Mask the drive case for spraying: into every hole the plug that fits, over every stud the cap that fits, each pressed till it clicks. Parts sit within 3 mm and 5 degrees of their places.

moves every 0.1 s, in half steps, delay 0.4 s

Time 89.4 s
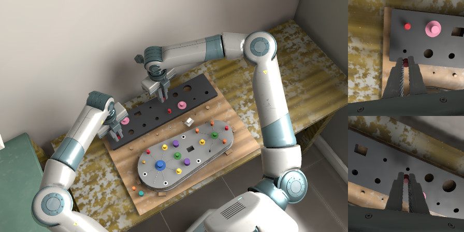C564 R466803420500600500573500569010e550725418 L425802378499600500573500569010e399728297

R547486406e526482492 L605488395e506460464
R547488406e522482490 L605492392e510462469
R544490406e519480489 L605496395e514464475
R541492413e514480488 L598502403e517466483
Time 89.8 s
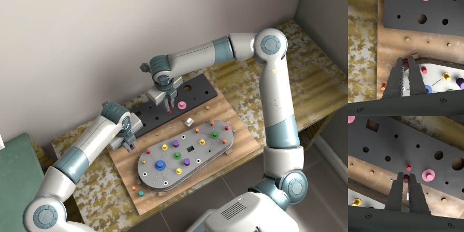C564 R473799405500600500573500569012e557720416 L441796363499600501573500569010e400719289

R537494420e509482489 L588504412e518470490
R531498439 L568506433e515478497
R522498455 L549508451e510488500
L528506473e505496504
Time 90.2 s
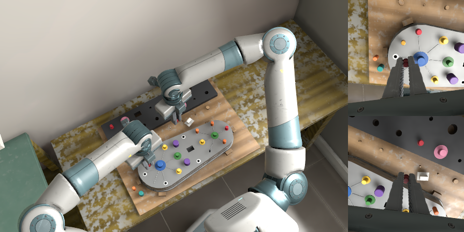C564 R480797390500600500573500569010e561717414 L458796346499600501573500569010e402712284

R505498487500500500500
hold
hold
L500498497
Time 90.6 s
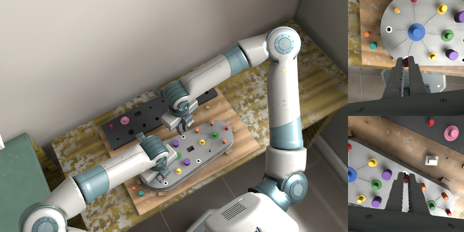C564 R484797382500600500573500569010e562714413 L467797337499600500573500569010e405709284

hold
R500508497 L500508497
R500526497 L502526499
R500538497 L502538499
R499538498 L502538499
R499532498 L502530499
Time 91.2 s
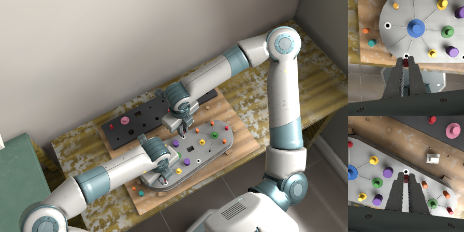C564 R485797381500600500573500569010e562714413 L468797336500600500573500569010e405709284

R500524497 L502524499e498510511
R500522497 L502522499e499508508
R502526499 L500528497e497510509
R502532499 L500532497e495516513
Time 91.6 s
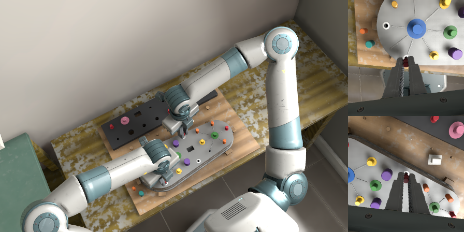C564 R484803381500600500573500569010e560716414 L468803337500600500573501569010e404712287

R502536499 L500536497e493518515
R500538497 L500538497e494520516
R499538498 L500538497
R500530500 L500530497
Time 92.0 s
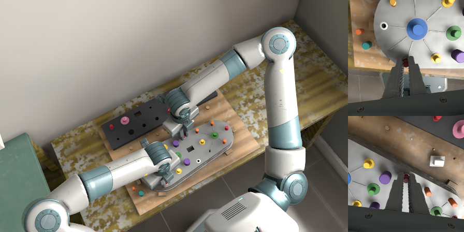C564 R485807381500600500573500569010e559717415 L468807337500600500573500569010e404712288

R500516500 L500516497498500497500
R502506499e501510504 L502506499
R502498499e502506503 L500498497
R500494497 L500494497
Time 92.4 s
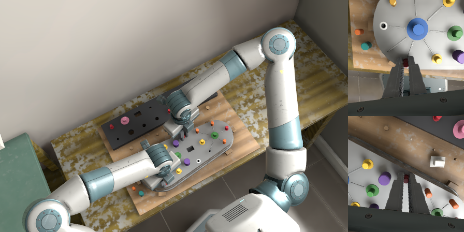C564 R485807381500600501573499569011e558717415 L468807336499600501573500569011e404713289

hold
hold
hold
R500494497500500500521 L500494497500498500516
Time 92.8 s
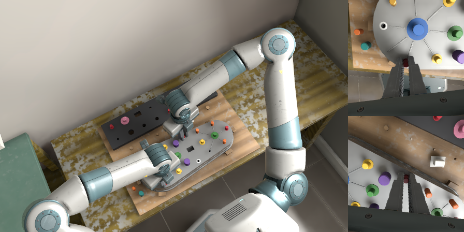C564 R485807381500600500573500569010e559718415 L468807336500600500573500569010e404713288

hold
L500496497
hold
R500488500 L500488500
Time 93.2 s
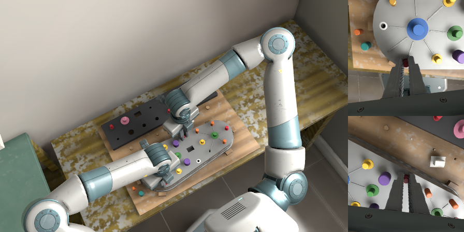C564 R485807381500600500573500569010e559718415 L468807336500600500573500569010e404713288

R500466500 L502466499
R502448503500498500500 L492452496500508500500
R505448511500496500500 L478458489500522500500e485498469
R509462523500494500500 L461474483500536500500
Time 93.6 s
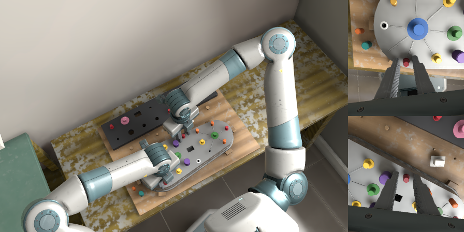C564 R484807381500600500573500569031e559717415 L468807336500600500572500569026e404713287

R511480541500494500500 L449488479500542500500
R515492550500494500500e530524515 L442496477500546500500
R517498556502494499500e531528517 L438502475500546500500
R517506556502494499500e530530518 L438506475500546500500
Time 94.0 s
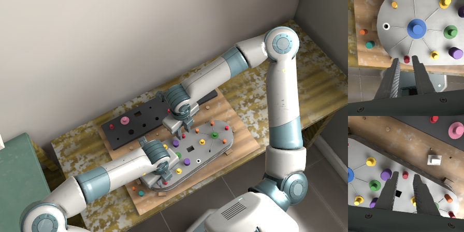C564 R485799382500600500572500570031e563715413 L466800336500600500577500564026e402712283

R518514553502494499500e526530516 L438512475501546502500
R514522549501494502500 L442516477500546503500
R512530538501494502500 L449522479500546503500
R508532526500494500500 L463522485498544501500
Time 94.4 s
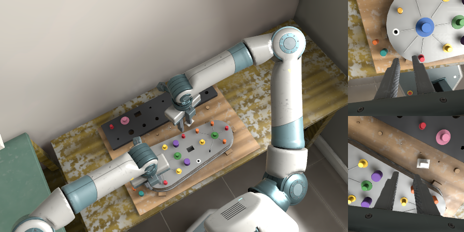C564 R487798391500600500569500572031e568719416 L457800332501600500590499543026e393718275

R505528514502494499500 L476522490500544500500e478534489
R503518505 L488516494500538500500
R501508502 L495508496
R502502499
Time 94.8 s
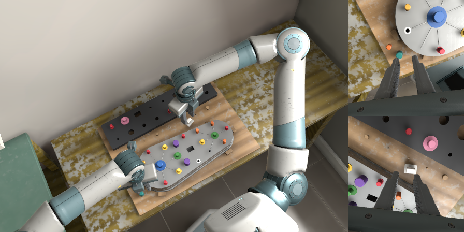C564 R489802398500600500567500575031e572724418 L447802329500600500598500517026e387726269

hold
hold
R500520497 L500524500
R503538498 L500546500
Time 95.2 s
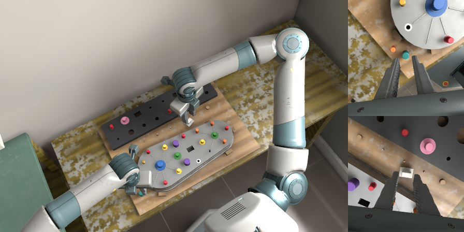C564 R490805400500600500565500576031e572724419 L445805328500600500600500498026e385728268

R503550498e490528514 L500560500
R502546499 L500554500
L502534499
R502514499
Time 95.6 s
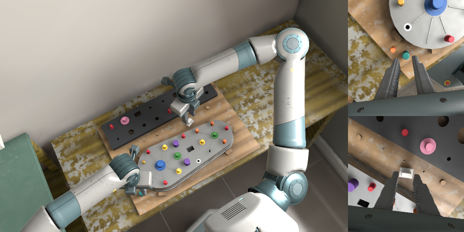C564 R490808400500600500565500576031e571725419 L445808328500600500600500498026e385730269

L500504497
hold
hold
hold
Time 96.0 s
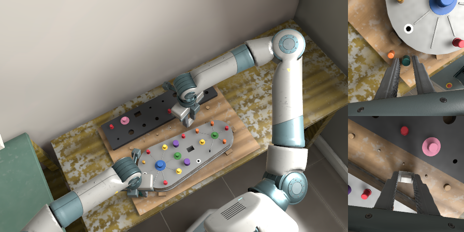C564 R490814400500600500565500576031e570728421 L445815328500600500600500498026e384734271

R500496497500500500469 L502498499500500500473
hold
hold
hold
R500486497 L500486497
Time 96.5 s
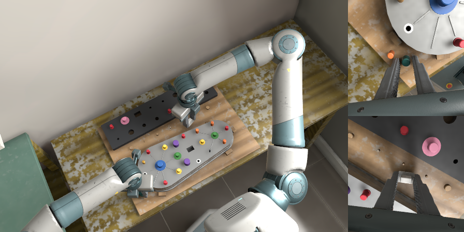C564 R490814400500600500565500576021e571728421 L445815328500600500600500498021e383735271

R502464499 L500464497e506480491
R500442497500504500500 L500444500500492500500e512464486
R501426492500512500500 L502434506500478500500
R500422478500518500500 L503432518500466500500
R500420461500520500500 L504434534500458500500
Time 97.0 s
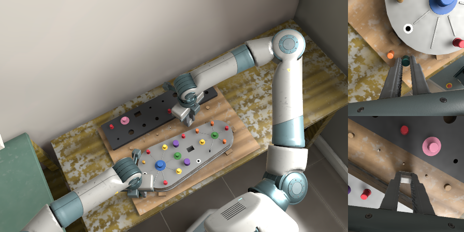C564 R490813400500600500565500576021e571728420 L445814328500600500600500498016e384733271

R502432440500522500500e492454474 L508442550500456500500
R503454420500522500500e483458475 L509454565500454500500
R504478407500522500500e474462477 L511470575501454502500
R504494400500522500500e468462476 L510484581501454502500
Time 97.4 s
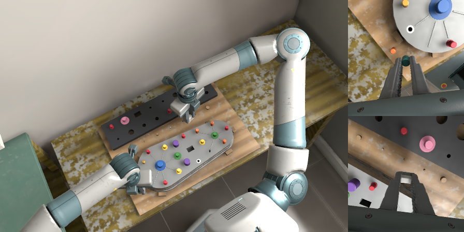C564 R490802398500600500570500571021e572721417 L445804330500600500599500510016e387726270

R502502401500522500500 L512492580501454502500
R504508407497522500500 L510496574503454500500
R503510424497520500500 L508498560503454500500e530486543
R503512444497518500500 L505498545503456500500e526486531
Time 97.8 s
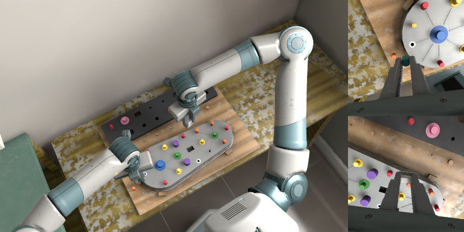C564 R491795386500600501578499562021e569714412 L446797341500600499593500535016e393721278

R502510464498512501500 L503498529502464499500e518488519
L502498513500476500500
L502498506
R500500497500502500500
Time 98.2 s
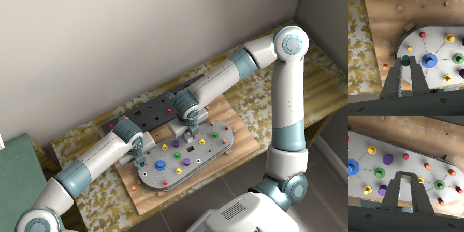C564 R491796371500600501585499552021e564708408 L448797353500600500581500559016e398718286

hold
hold
R499516498 L499510496
R500532500 L499520496
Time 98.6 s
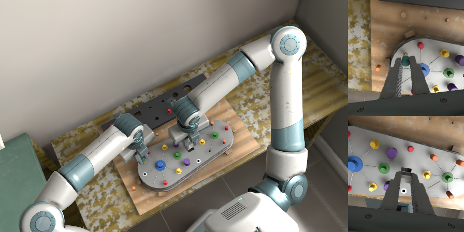C564 R491797368500600500587500549021e563707408 L448796356500600500572500569016e400717287

R500540500 L499528496
R500536497500498500500e485518513 L499526498
R500526497e486516512 L500522497
R500522497 L502520499
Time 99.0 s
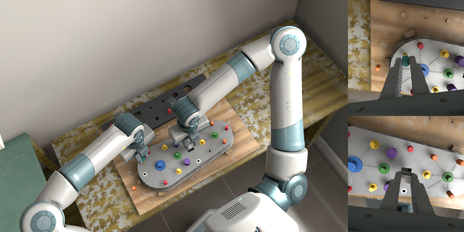C564 R491798368500600500588500548021e562707408 L448797356500600500572500569016e400718287

R500524500 L502524499
R502530499 L500530497
R502536499 L500534497
R500538497 L500532497
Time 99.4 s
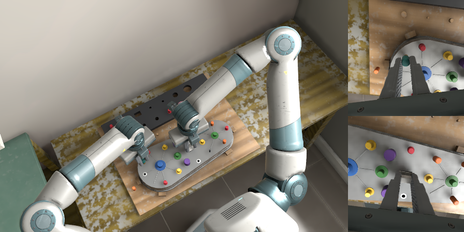C564 R491804368500600500587500549021e560710409 L448802355500600499572500569016e399720288

R500538497 L500530497
L500528497
R502524499 L500518497
R502510499e499512506 L502504499
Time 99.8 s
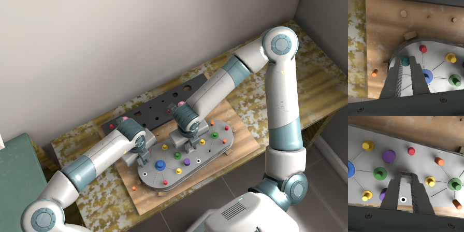C564 R491807369500600501587500549021e558710410 L448805355500600500572500569016e398722289

R502502499e502508503 L502498499
R502496499e502504503 L502494499
R500494497e501500502
Re500500503
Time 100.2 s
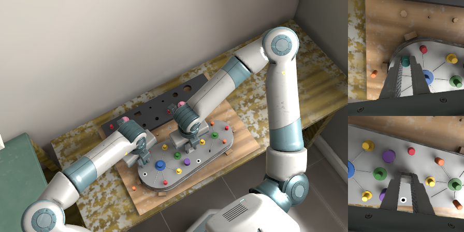C564 R491807369500600501587500549021e558710410 L448806355499600501572500569016e398722289

hold
hold
R500494497500500500510 L500494497502500499510
R500494497500500500506 L500494497502500499507
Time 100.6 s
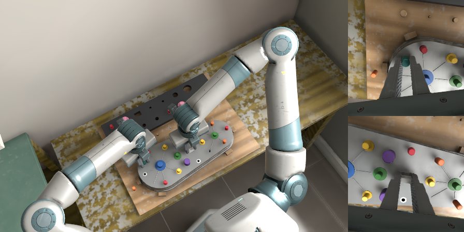C564 R491807369500600500587500549021e559711410 L448806355500600500572500569016e398722289

hold
hold
R502488499 L500488500
R502464499 L500464500e509482496
